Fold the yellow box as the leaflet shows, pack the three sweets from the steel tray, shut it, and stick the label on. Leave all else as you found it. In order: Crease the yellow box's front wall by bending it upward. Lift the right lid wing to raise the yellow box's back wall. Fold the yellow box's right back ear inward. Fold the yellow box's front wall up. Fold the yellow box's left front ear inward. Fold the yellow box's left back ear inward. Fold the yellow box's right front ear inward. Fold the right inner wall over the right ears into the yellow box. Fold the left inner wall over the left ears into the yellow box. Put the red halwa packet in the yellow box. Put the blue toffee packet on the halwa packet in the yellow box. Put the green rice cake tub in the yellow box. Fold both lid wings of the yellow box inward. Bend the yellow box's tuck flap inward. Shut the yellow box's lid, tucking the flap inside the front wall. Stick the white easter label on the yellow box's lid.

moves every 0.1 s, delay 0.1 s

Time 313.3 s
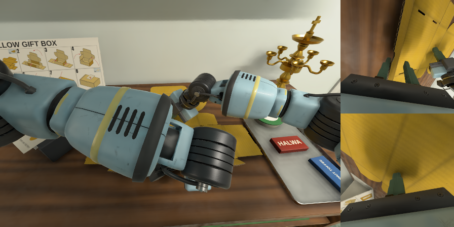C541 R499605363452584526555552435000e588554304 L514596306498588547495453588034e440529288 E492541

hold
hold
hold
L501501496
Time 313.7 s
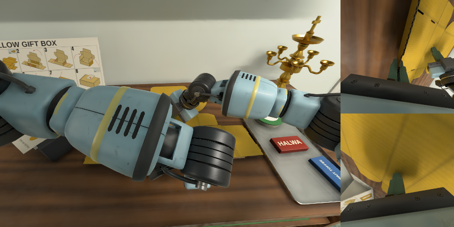C541 R499605363452584526555552435000e588554304 L513596307497587549495451587003e440529288 E492541

L501499497
L501487498496500500500
L501473501494500500500
L500468503493500500500
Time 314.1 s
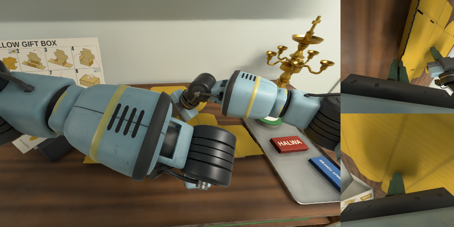C541 R499605363452584525556552435000e588554304 L513592308497588548495452588003e439526287 E492541

L500467505494500500500
L500467508494500500500
L501468511492500499500
L500470514492500499500
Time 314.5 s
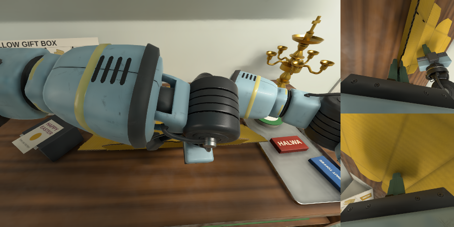C541 R499605362452584525556551435000e588554304 L513579313498591541495459591003e437521286 E492541

L500470517493500499500
L500472520493500499500
L500475520493500499500
L500483512
